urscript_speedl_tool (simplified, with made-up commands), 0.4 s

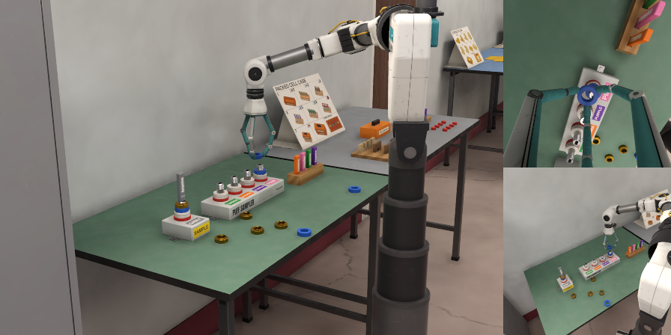R 5 659 2348, 0 100 0, 70 0 -71, 37, tips 0 -23 199, 22 13 199, -22 13 199. Base. Camera 795, 0 29 96, 100 2 0

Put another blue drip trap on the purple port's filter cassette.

speedl(in_tool([-0.150, 0.072, 0.025, 0.00, 0.00, 0.00]), a=5)
rq_move(223)
set_thumb([0.000, 0.000, 0.000])
set_index([0.000, 0.000, 0.000])
set_middle([0.000, 0.000, 0.000])
set_base([0.000, 0.000, 0.000])
